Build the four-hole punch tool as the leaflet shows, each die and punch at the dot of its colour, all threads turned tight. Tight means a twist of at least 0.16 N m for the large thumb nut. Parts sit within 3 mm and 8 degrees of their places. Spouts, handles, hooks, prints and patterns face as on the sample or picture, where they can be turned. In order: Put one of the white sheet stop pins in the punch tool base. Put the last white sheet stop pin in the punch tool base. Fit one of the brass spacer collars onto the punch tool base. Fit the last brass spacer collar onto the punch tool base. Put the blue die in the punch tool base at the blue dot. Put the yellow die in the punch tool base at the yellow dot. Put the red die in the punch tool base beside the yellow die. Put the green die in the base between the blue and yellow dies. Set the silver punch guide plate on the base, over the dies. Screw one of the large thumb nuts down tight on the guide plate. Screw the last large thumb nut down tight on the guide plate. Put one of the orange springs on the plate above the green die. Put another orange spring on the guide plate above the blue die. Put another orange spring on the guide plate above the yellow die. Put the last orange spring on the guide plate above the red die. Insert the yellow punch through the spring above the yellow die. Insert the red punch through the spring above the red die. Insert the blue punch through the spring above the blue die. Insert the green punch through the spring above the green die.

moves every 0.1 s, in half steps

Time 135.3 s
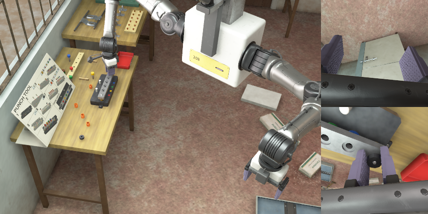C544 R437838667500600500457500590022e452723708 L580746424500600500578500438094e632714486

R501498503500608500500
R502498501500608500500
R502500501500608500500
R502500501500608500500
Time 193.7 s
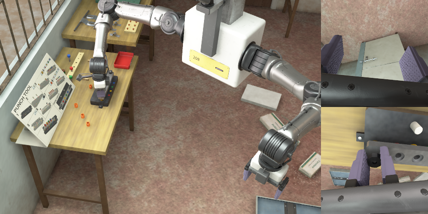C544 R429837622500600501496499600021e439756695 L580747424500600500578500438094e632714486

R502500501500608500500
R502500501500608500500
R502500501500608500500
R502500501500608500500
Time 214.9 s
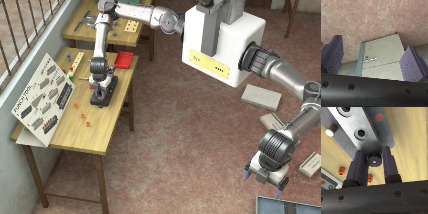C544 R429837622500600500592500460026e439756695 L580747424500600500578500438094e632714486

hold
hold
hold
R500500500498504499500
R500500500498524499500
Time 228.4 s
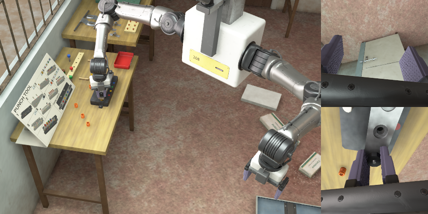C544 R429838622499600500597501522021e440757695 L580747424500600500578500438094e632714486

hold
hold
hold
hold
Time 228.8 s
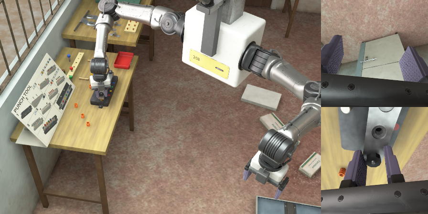C544 R430838622500600500598500521031e440757695 L580747424500600500578500438094e632714486

R498490499
R498474499
R494464499
R486464498500496500500
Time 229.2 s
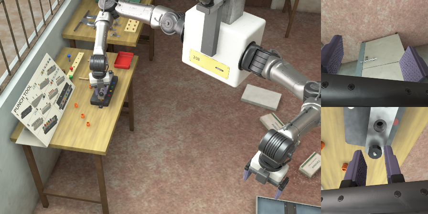C544 R429832622499600500598501521031e440754696 L580747424500600500578500438094e632714486

R466474493500490500500
R439488485500482500500
R417506479501476498500
R404518478500474500500
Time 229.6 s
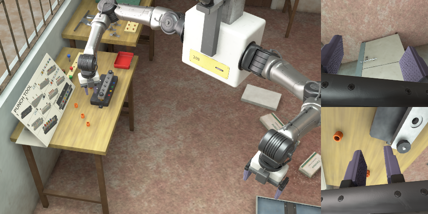C544 R414831619500600500594500535031e439758693 L580747424500600500578500438094e632714486

R406530479500474500500
R414540482500474500500
R434544485500480500500
R462542491501488503500
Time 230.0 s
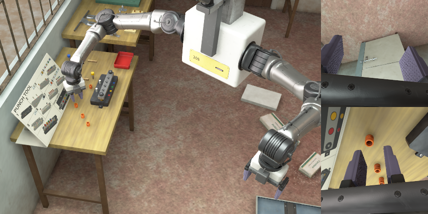C544 R398839615501600500587499550031e436769684 L580747424500600500578500438094e632714486

R484530497
R496514500
R500504500500500500500
hold
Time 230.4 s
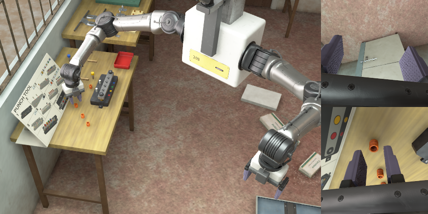C544 R397842615500600500586500551031e436772682 L580747424500600500578500438094e632714486

R500500500
hold
Re507516503
Re512530503
Re514534502
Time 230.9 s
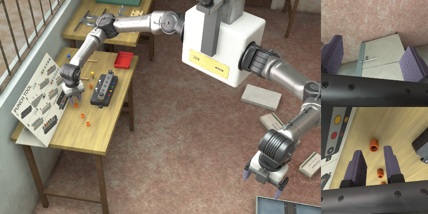C544 R397842615500600500586500551031e438775682 L580747424500600500578500438094e632714486

Re513534500
Re516538499
Re519542498
Re520544496
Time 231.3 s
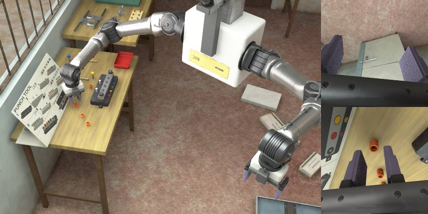C544 R397842615500600500586500551031e441783682 L580747424500600500578500438094e632714486

Re521546492
Re517536492
hold
hold
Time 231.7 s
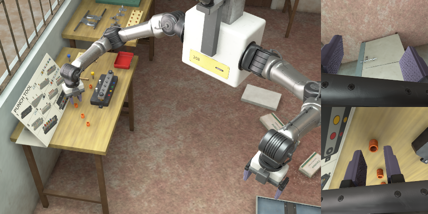C544 R397842615500600500586499551031e444790681 L580747424500600500578500438094e632714486

hold
R498518499
R496536498
R498542499
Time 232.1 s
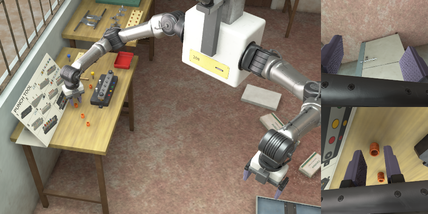C544 R397846615500600500586499551031e445792680 L580747424500600500578500438094e632714486

R500538500
R500524500
hold
hold
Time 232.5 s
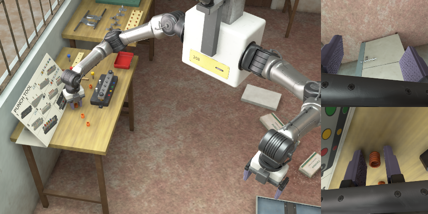C544 R397851615500600500586499551031e446794679 L580747424500600500578500438094e632714486

R500500500499500502469
R500500500
hold
hold
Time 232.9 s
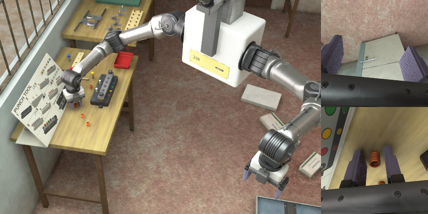C544 R397851615500600500586500551028e446794679 L580747424500600500578500438094e632714486

hold
hold
hold
hold
R500498500
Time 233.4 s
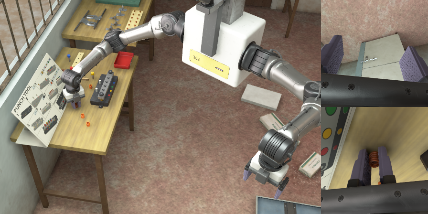C544 R397851615500600500586500551016e446794679 L580747424500600500578500438094e632714486

R500486500
R505470504
R518460517500494500500
R537456535501490498500e507464556
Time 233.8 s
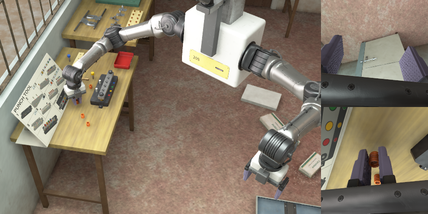C544 R399844617499600500585501553016e445791683 L580746424500600500578500438094e632714486

R554456554501486498500
R564460561500482500500e504404586
R554470549500484500500e495394564
R537482535499490497500e489404534
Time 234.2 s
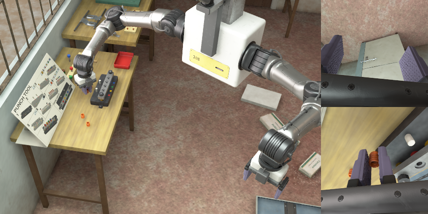C544 R411837628499600500578500562016e446773698 L580747424500600500578500438094e632714486

R528488524499492497500e483396518
R527488523500492500500e470368497
R527488523500492500500e463340470
R537488530501490498500e465330442
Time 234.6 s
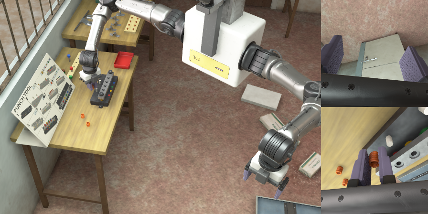C544 R417835633499600500574500567016e440746698 L580747424500600500578500438094e632714486

R550484545501486498500e484344444
R562482557500484500500e504380467
R564488562498484499500e514416484
R557498553499486497500e512450492
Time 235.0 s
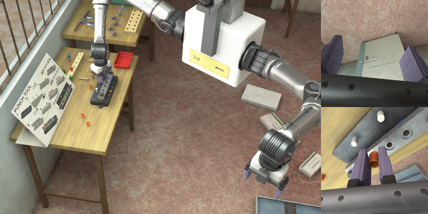C544 R430832645500600500566500575016e440719689 L580747424500600500578500438094e632714486

R538512533501490498500
R517518515
R506514505
hold
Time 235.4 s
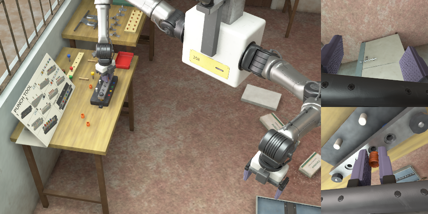C544 R434835648500600500564500577016e440718690 L580747424500600500578500438094e632714486

hold
hold
R498506499
R496512500
R496512498
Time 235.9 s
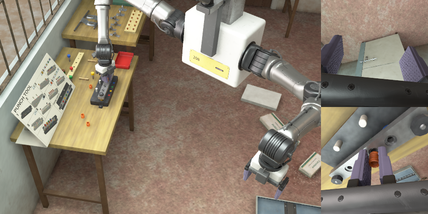C544 R434836649501600500564500577016e440720691 L580747424500600500578500438094e632714486

R498510499
R500508500499500502500
R500508500
R500506500
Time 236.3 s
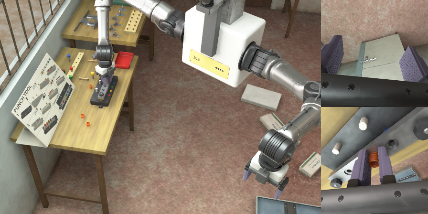C544 R433838648500600500564500577016e440722692 L580747424500600500578500438094e632714486

R500506500
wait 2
R500504500
R500502500500500500510
R500500500500500500509
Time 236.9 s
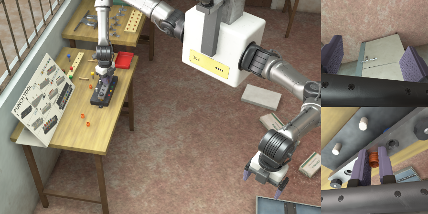C544 R433838648500600500564500577016e440722692 L580747424500600500578500438094e632714486

hold
hold
hold
hold
R500498500
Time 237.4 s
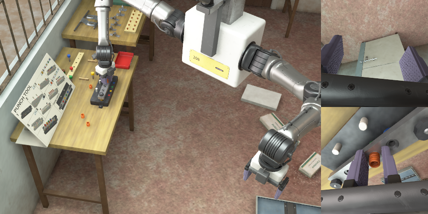C544 R433838648500600500564500577025e440722692 L580747424500600500578500438094e632714486

R500484500
R498468499
R496460500500498500500e506450478
R490462502500496500507
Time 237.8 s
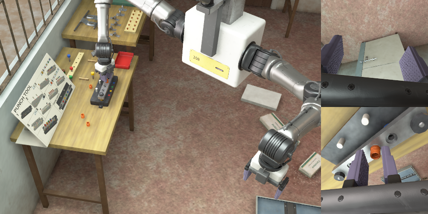C544 R433832648500600500563500577025e441715689 L580747424500600500578500438094e632714486

R477476502500488500500
R460492506500480500500
R441510508500474500500
R430524509500470500500
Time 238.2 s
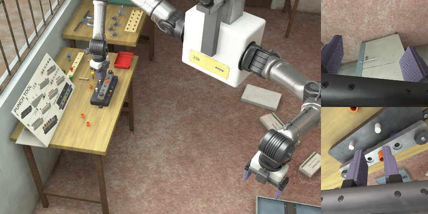C544 R425830650500600500552500585032e441713687 L580747424500600500578500438094e632714486

R431540510500468500500
R439550509500470500500
R460548506500482500500
R481538502502492501500
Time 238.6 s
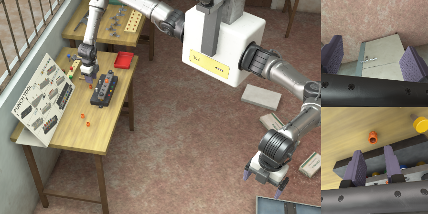C544 R412839651501600500535500594032e439727691 L580747424500600500578500438094e632714486

R493522501501496503500
hold
hold
hold
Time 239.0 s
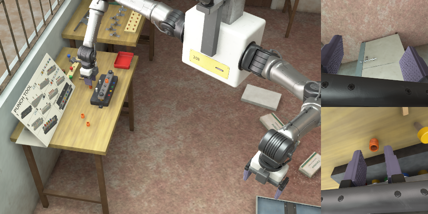C544 R411842652500600500533500594032e438730692 L580747424500600500578500438094e632714486

R498516499
R496534500
R497544501
R500540500500502500500
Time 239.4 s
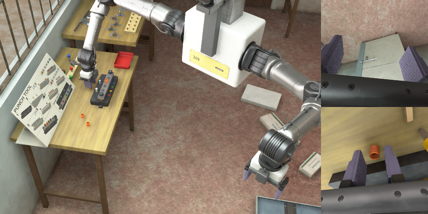C544 R411847652500600500533500594032e439739695 L580747424500600500578500438094e632714486

R502524501
hold
hold
R498498499500500500468
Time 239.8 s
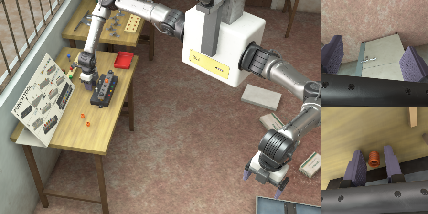C544 R411851652500600500534500594032e440744697 L580747424500600500578500438094e632714486

R500500500
hold
hold
hold
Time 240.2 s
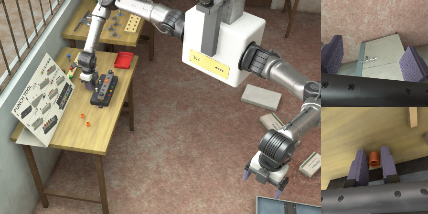C544 R411851652500600500534500594019e440744697 L580747424500600500578500438094e632714486

hold
hold
hold
R500498500
R500484500
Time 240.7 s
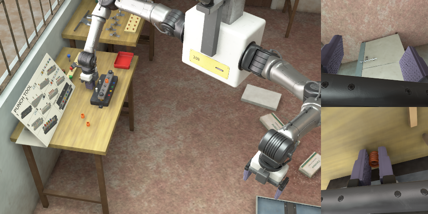C544 R411851652500600500534500594016e440743697 L580747424500600500578500438094e632714486

R501466498e488442474
R509446500
R521432503
R544428509
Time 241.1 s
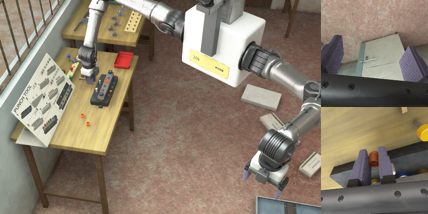C544 R413840652499600500534500594016e438726690 L580746424500600500578500438094e632714486

R568434516
R582450518
R583468516
R567492511
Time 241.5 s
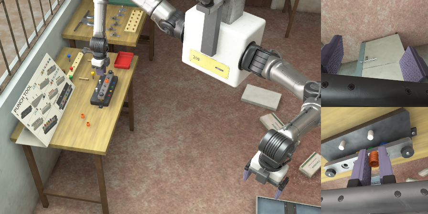C544 R427830655499600500534500594016e442707685 L580747424500600500578500438094e632714486

R547514508
R523528506
R508532502
R500522500
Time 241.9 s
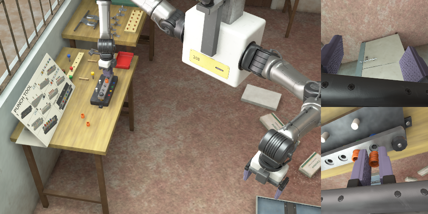C544 R435834656500600500534500594016e442712689 L580747424500600500578500438094e632714486

hold
hold
hold
R500506500
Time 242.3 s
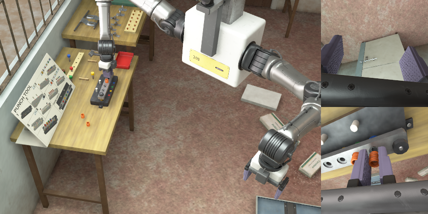C544 R435835656500600500534500594016e441714689 L580747424500600500578500438094e632714486

R499512502
R499512502
R500508500
R501508498
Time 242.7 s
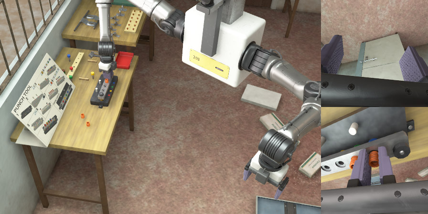C544 R435837657500600500534500594016e441716690 L580747424500600500578500438094e632714486

R500508500
R500506500
R500506500
Re496502494
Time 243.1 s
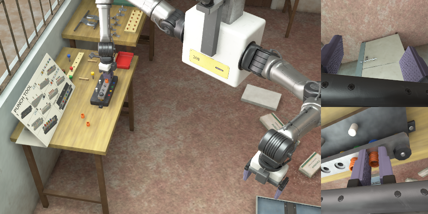C544 R435838657500600500534500594016e441718691 L580747424500600500578500438094e632714486

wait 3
R500502500
R500500500500500500510
R500500500498498499506
hold
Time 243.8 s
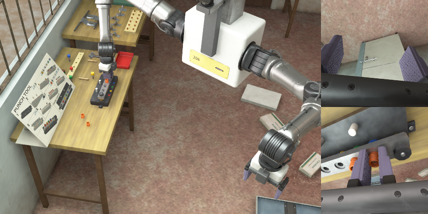C544 R435838657500600500534500594016e440717690 L580747424500600500578500438094e632714486

R500500500500500500500
R500496500
R500482500
R500462500
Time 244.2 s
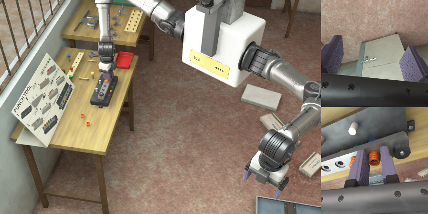C544 R435836657500600500534500594022e441715689 L580747424500600500578500438094e632714486

R500442500
R500430500500500500510
R500430500e523418455
R500438500e524428458
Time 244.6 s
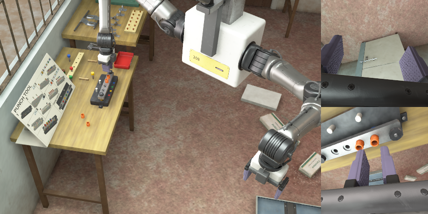C544 R435824657500600500534501594022e445699682 L580747424500600500578500438094e632714486

R500466500e515460476
R500490500
hold
R500500500
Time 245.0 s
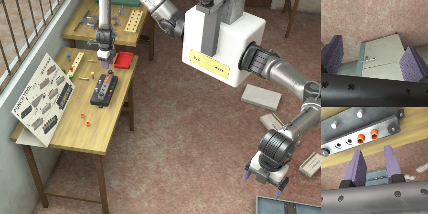C544 R435818657500600500534500594032e447694679 L580747424500600500578500438094e632714486

hold
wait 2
R500502496498500499500
R500504487494500499500
R499504478489500499500
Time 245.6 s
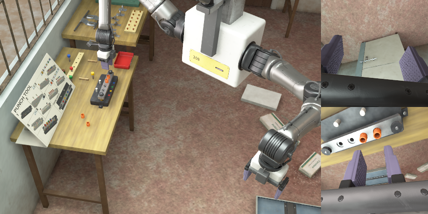C544 R435818655500600497534503594032e447694680 L580747424500600500578500438094e632714486

R501506470485498500500e497512512
R500508462478496499500e495518515
R498508453474498499500e495522520
R493506444471498500500e494528522
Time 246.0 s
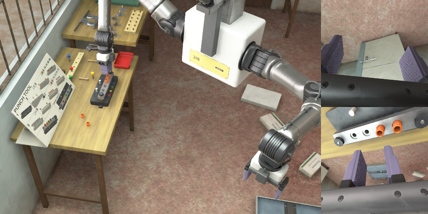C544 R435820646501598480532518593032e446698683 L580747424500600500578500438094e632714486

R490504436468498503500e493532525
R484500429463498505500e494536528
R481496423458498509500e493542530
R473490421458502514500e495548531
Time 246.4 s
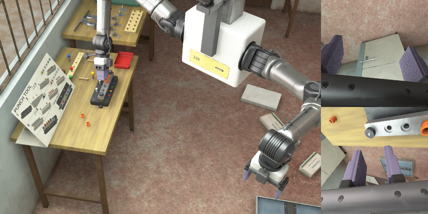C544 R431820630497588453529545584032e445706689 L580746424500600500578500438094e632714486

R464484420457504517500e494552532
R457480421458508520500e493558530
R449474424460512525500e494562528
R442472431462518529500e495568526
